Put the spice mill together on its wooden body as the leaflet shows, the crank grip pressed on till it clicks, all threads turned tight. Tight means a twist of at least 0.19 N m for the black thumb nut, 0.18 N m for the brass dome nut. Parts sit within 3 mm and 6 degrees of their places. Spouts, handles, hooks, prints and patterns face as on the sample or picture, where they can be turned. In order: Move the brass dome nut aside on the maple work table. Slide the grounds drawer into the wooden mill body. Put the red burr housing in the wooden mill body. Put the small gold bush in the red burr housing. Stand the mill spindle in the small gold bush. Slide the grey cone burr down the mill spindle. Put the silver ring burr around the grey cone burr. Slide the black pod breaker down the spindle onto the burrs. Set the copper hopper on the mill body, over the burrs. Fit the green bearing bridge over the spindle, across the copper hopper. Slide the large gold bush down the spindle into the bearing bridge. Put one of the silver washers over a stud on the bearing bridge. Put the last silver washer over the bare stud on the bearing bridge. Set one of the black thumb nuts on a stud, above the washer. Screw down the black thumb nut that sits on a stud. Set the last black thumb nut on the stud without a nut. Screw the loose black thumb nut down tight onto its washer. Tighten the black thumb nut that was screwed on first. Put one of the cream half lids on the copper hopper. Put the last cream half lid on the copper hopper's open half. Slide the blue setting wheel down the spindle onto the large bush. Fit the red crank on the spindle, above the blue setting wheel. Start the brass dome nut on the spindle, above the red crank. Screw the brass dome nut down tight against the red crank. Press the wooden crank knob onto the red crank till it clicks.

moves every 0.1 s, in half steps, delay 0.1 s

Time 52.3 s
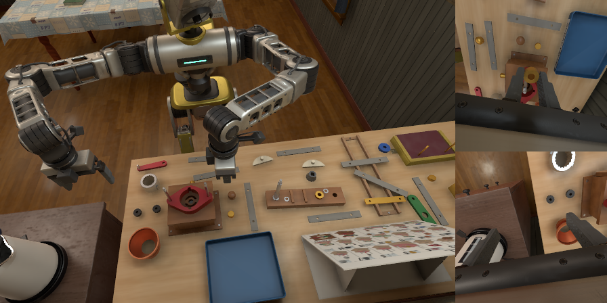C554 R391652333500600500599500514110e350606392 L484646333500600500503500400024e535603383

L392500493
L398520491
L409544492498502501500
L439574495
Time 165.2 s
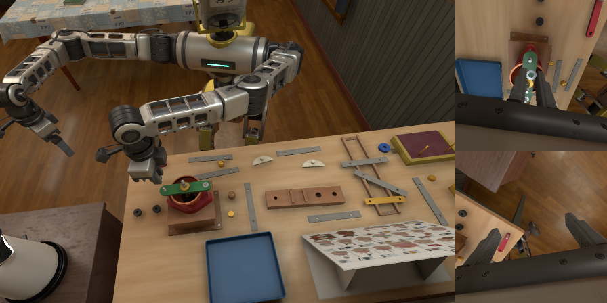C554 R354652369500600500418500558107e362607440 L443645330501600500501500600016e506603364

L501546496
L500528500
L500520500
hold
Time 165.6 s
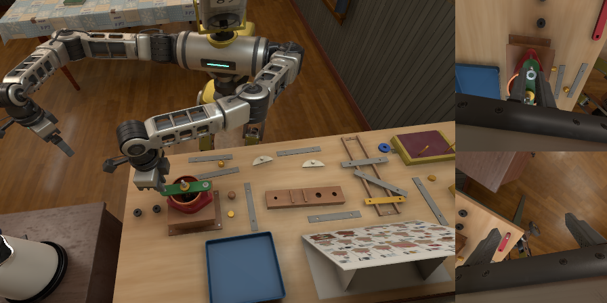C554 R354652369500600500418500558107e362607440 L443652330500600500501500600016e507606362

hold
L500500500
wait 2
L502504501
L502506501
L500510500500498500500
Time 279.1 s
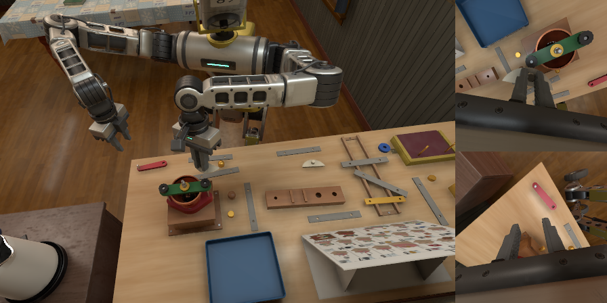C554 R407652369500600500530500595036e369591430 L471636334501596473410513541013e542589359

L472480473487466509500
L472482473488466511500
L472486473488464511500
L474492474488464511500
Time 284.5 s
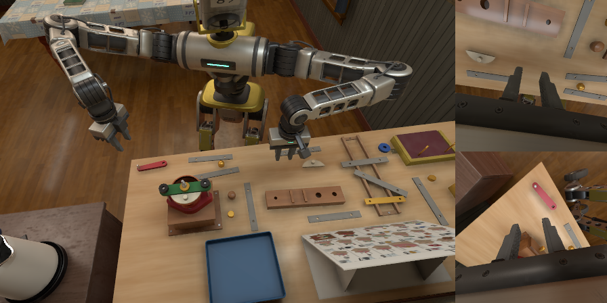C554 R407652369500600500530500595036e369591430 L543668364500600504400500495030e606613390

L598534548516502501500
L598532548516502501500
L597536547516502501500
L591542546515502500500
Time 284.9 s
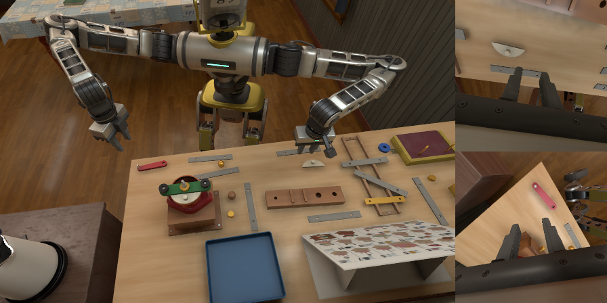C554 R407652369500600500530500595036e369591430 L564676374499599517400500497030e615623413

L571550535513502500500e508528573
L540558520e501516538
L515554505e499506510
L504540501
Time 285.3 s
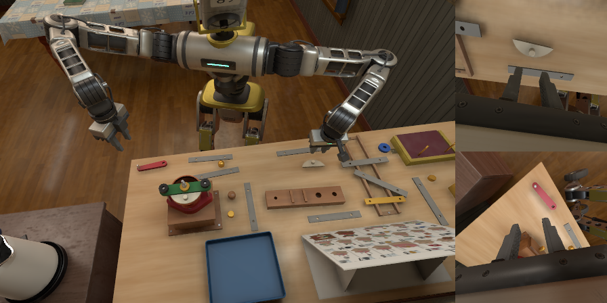C554 R407652369500600500530500595036e369591430 L571686378499598521400500497030e616627423

L500522500
hold
L501502498
hold
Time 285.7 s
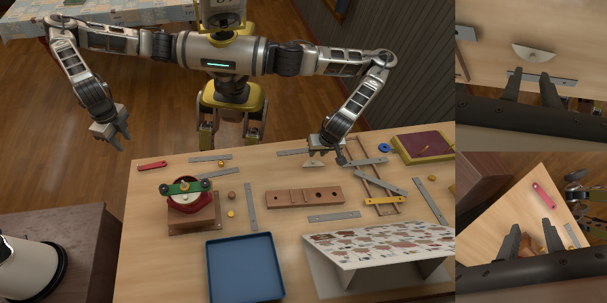C554 R407652369500600500530500595036e369591430 L572689378499598521400500497030e616627423

hold
L498522499
L499544502
L499550502
L500544500500498500500
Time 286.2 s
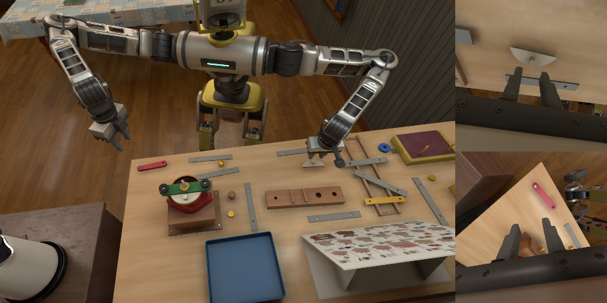C554 R407652369500600500530500595036e369591430 L571696378499598521400500497030e616626421

L501534498
L500522500
L500512500
hold
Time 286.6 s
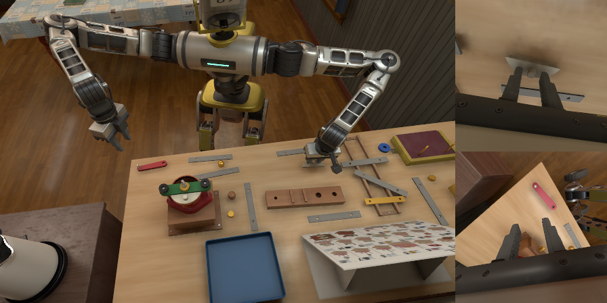C554 R407652369500600500530500595036e369591430 L571701378499598521400500497030e616625419

hold
L500498500500500500471
hold
hold
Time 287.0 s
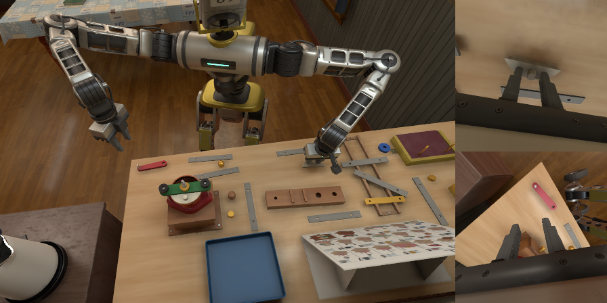C554 R407652369500600500530500595036e369591430 L571701378499598521400500497013e616625419

L500500500
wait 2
L500472500
L498442499
L487418496
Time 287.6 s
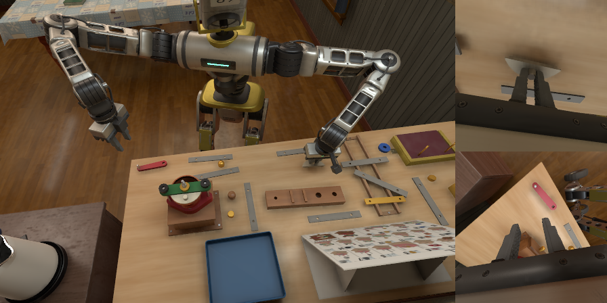C554 R407652369500600500530500595036e369591430 L571697378499598520400500496013e616626421

L471408492
L449412483
L428426475
L411442470502498501500
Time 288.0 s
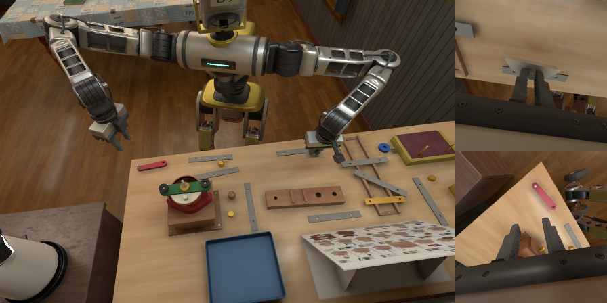C554 R407652369500600500531500595036e369591430 L563679375499598520400500496013e615623412

L403456467
L399464468500498500500
L399466468500498500500
L399466466499496502500e436452406
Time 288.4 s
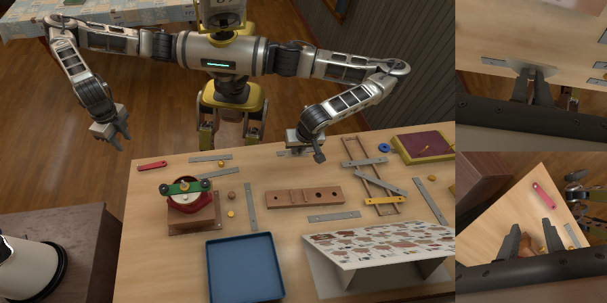C554 R407652369500600500530500595036e369591430 L543670368500598521400501495013e605614388

L399466466
L399466466
L399466466500498500500
L401468467
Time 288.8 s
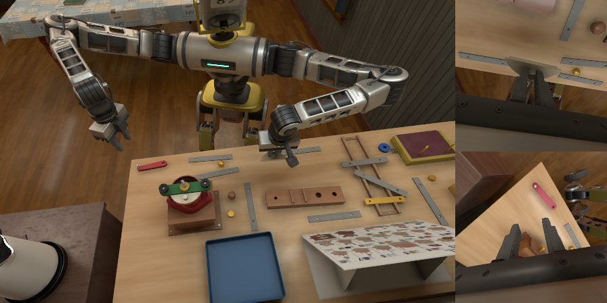C554 R407652369500600500530500595036e369591430 L521662361499598521400500494013e588605370

L401466467499498502500
L399466466499498502500
L399466466e403470463
L399466468500498500500
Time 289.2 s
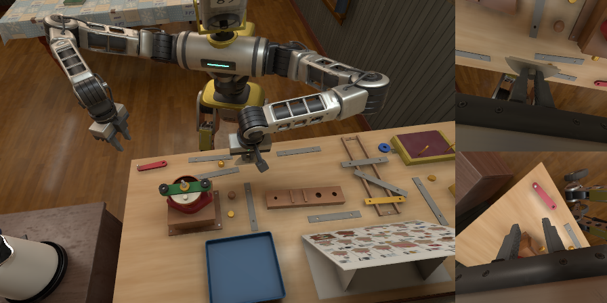C554 R407652369500600500530500595036e369591430 L500655354499598521400500492013e568599360

L401466467
L401468467498498501500
L399468466498498501500
L399466466
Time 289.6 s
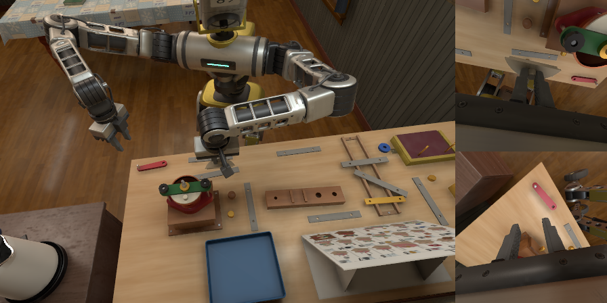C554 R407652369500600500530500595036e369591430 L479648347498598521400500491013e546595356

L403472467500498500500
L421496472
L444522479499498502500
L470536487
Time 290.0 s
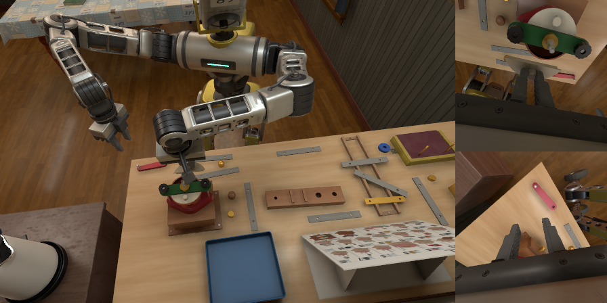C554 R407652369500600500530500595036e369591430 L459646341498598521401500489013e526597357

L491536495
L500528500
L502518499
hold
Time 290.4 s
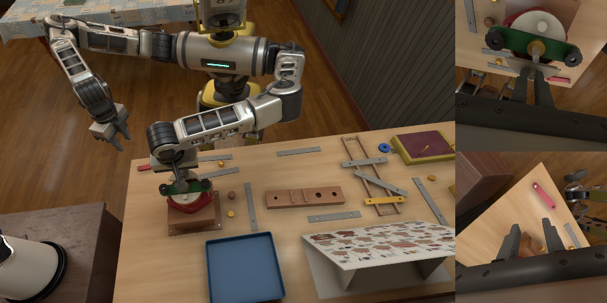C554 R407652369500600500530500595036e369591430 L458652340497598521401500489013e526600357

L500504500
hold
hold
L501510502
L500518506
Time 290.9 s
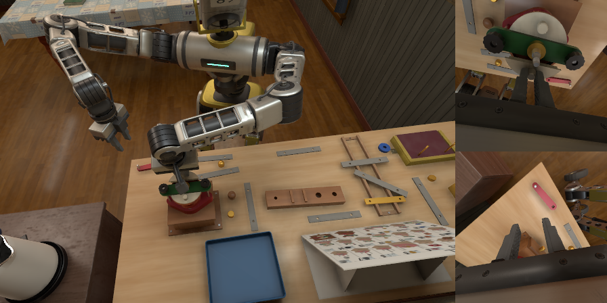C554 R407652369500600500530500595036e369591430 L458652340497598521401500489013e526600357

L501520504501500498500
L502516501
L501512498
L501508496
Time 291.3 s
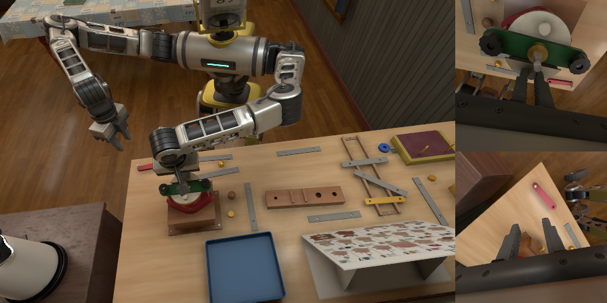C554 R407652369500600500531500595036e369591430 L458656341498598521401501489013e526602356

L499506496
L499506498
L500508500
L502510501
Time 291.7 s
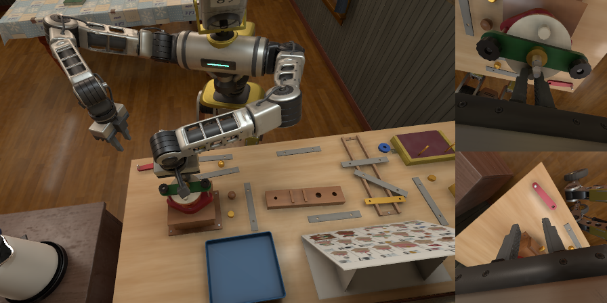C554 R407652369500600500531500595036e369591430 L458658340498598521401501489013e526603356

hold
hold
hold
L500504500500500500513
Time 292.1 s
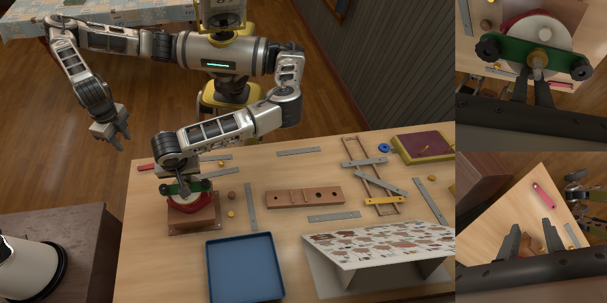C554 R407652369500600500530500595036e369591430 L458658340498598521401500489013e526603356

hold
hold
L500500500
L500486500
L502460501
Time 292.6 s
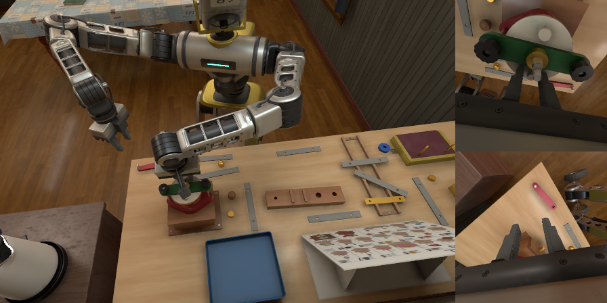C554 R407652369500600500530500595036e369591430 L458659340498598521401500489026e526603356

L523446507500496500500
L558454517499488498500
L587474524497482495500
L600498527497482495500
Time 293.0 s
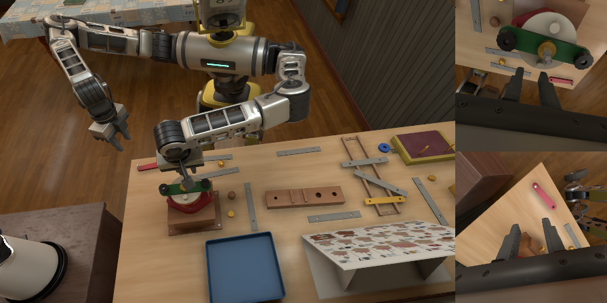C554 R407652369500600500530500595036e369591430 L466649343498598520401501483026e538597356

L606514531497480495533e612486510
L607520532499480496500e611490518
L607520532499480496500
L606520529497480495500
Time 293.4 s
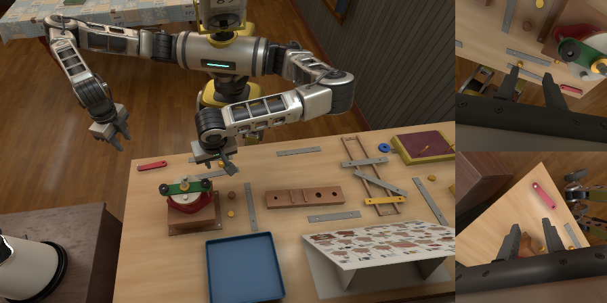C554 R407652369500600500530500595036e369591430 L491652350498598517406504468059e561595359

L606518529497478495500
L606518529497478495500
L606520529497480495500
L608520530499480496500
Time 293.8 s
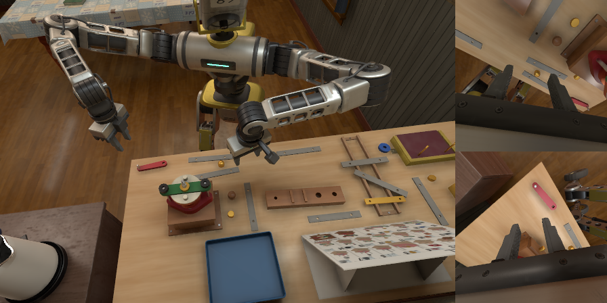C554 R407652369500600500530500595036e369591430 L513656356498599514412505453059e583598369

L606518529499480496500
L606518531497480495500
L606518531497480495500
L606518529497480497500
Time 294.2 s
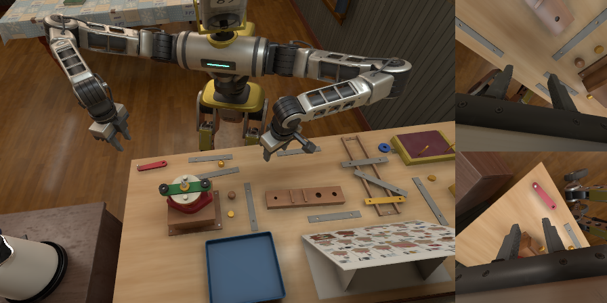C554 R407652369500600500530500595036e369591430 L533660362499599513419506442059e603607385

L606518529497480497500
L606518529497480495500
L606518529497480495500
L607518527497480495500
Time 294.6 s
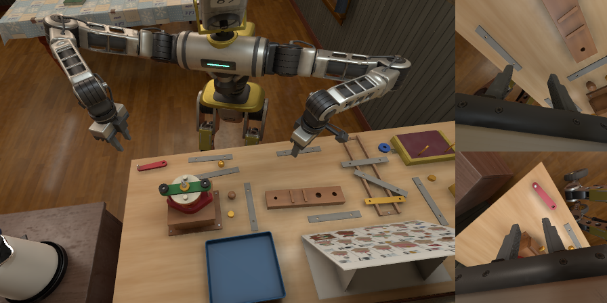C554 R407652369500600500530500595036e369591430 L558664369499600509430506429059e614622408

L607518527499478498500
L606518529499478498500
L608518530497480497500e496524607
L609518528497480495500e494496605
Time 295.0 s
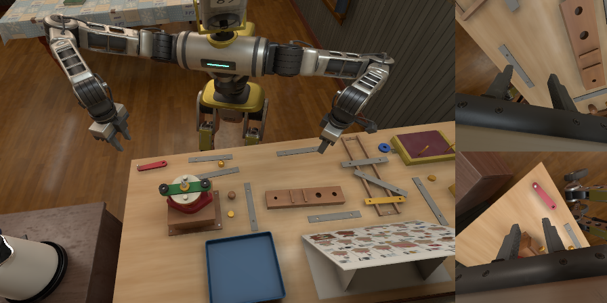C554 R407652369500600500531500595036e369591430 L577668374498600508441505419059e615632432

L610518528497480495500e489474593
L609518528497480497500e486464583
L609518528497478497500e485464566
L609516528497478497500e485480552
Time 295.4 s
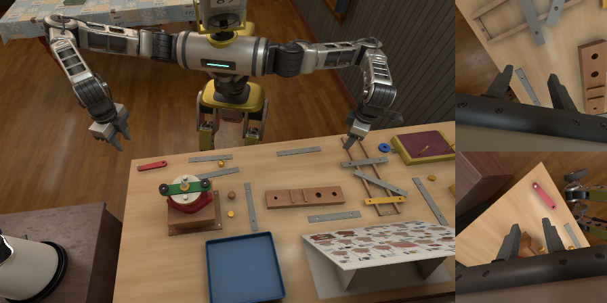C554 R407652369500600500530500595036e369591430 L600671381499600505454504411059e613626450

L606518529497480497500e485496544
L606518529497480497500e488506528
L606518529496480499500
L604518529496478499500
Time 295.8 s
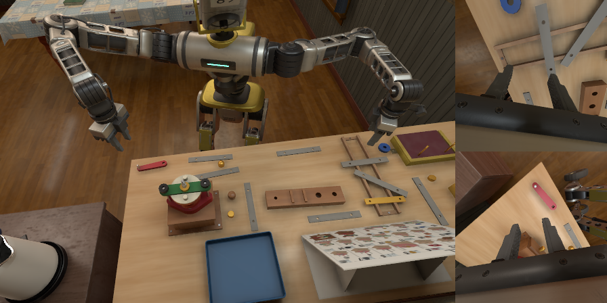C554 R407652369500600500530500595036e369590430 L626676388499600502470502405059e610626456

L600524527497480497500e499504502
L595534526497482497500e501512496
L573546520498486499500
L539554509498492499500
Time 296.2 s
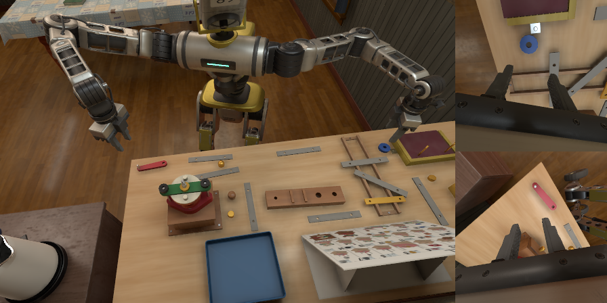C554 R407652369500600500531500595036e369591430 L644681393500600500482500402059e610628456

L510552501
L501538498
L501522498
hold
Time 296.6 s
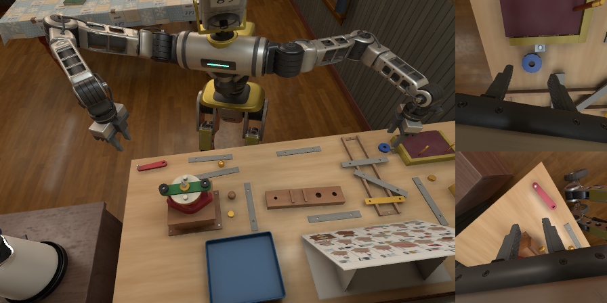C554 R407652369500600500531500595036e369591430 L647691394500600500484500401059e610629455

L498502499
hold
hold
L498522499
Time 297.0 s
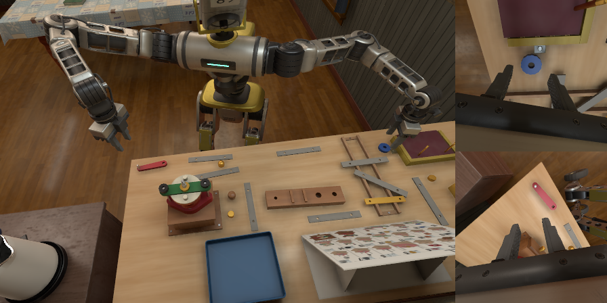C554 R407652369500600500530500595036e369591430 L647691393500600500484500401059e610629455

L496546501e499516498
L496552499e499520496
L498546499e499516496
L498534499e499512496
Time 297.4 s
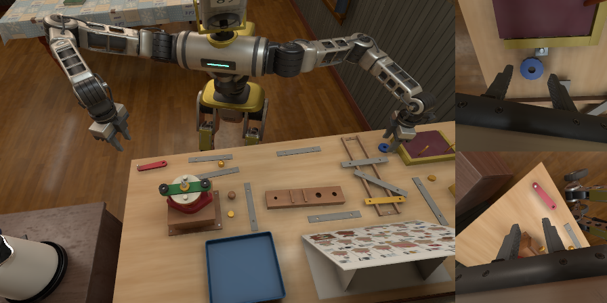C554 R407652369500600500530500595036e369591430 L646700393500600500484500401059e610632454

L500522500
L500512500
hold
hold
